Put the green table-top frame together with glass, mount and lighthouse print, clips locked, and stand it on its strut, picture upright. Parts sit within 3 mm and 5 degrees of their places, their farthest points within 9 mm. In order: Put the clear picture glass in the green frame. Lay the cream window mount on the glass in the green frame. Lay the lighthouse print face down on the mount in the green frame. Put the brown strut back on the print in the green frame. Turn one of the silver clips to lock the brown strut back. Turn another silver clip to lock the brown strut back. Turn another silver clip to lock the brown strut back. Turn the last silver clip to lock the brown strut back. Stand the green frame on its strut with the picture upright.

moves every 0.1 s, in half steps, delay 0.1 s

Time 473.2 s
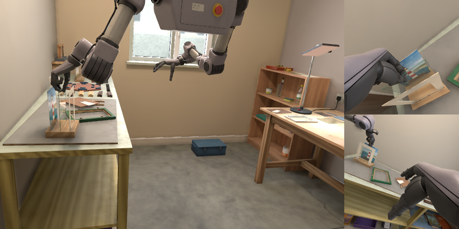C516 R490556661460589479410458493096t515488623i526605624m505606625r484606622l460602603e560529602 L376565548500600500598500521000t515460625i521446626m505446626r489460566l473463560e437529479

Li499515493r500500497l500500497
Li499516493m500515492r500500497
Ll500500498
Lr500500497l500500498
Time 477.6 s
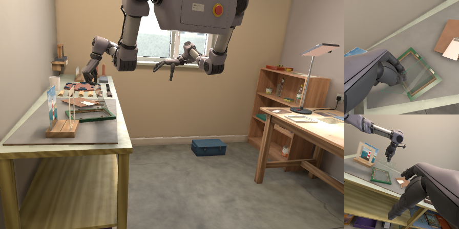C516 R490556661460589479410458493096t515488623i526605624m505606625r484606622l460602603e559529602 L394568616532593519583463541000t515458624i521446625m505447625r488457555l472460550e449527552

L489504494503500494500
L486506491506500492500i500499500m500499500
L480510488506498489500t500500499i500499500m500499500
L476514484506498486500t500502500i500497500m500497500
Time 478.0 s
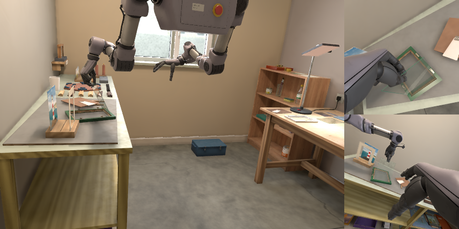C516 R490556661460589479410458493096t515488623i526605624m505606625r484606622l460602603e560529602 L393569615535591521582459540000t515460624i521444626m505445625r488457555l472460550e446528550

L475516482506496486500t500508500i501493500m500493500r500501503l500501503
L475518482506494486500t500511500i501491499m500490499r500501505l500501504
L472524482505494487500t500512500i501490500m500490500r500501506l500501504
L472528482503494492500t500512500i501490500m500490500r500501505l500501505
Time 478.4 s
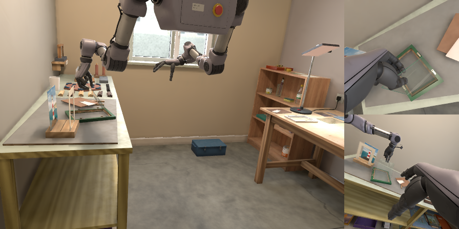C516 R490556661460589479410458493096t515488623i526605624m505606625r484606622l460602603e560529602 L388572612544586526576449541013t515466624i522438625m505438625r488458558l472461553e439527546

L471534481500494494500t500512500i501490500m500490500r500501505l500501504
L472540482497494497500t500512500i501489500m500488500r500501504l500501504
L475544485t500512500i501489500m500485499r500501503
L479548487t500512500i501489500m500484499
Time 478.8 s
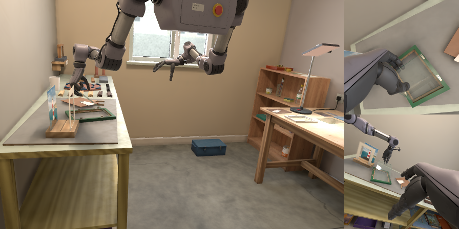C516 R490556661460589479410458493096t515488623i526605624m505606625r484606622l460602603e560529602 L381580608547584528571445544044t515482624i523423625m505423625r489459565l473462558e433526544

L479554487498500504500t500510500i501490500
L479560487497500508500i501492500m500497500
L482566490493500513500
L486568491490500518500m500503501
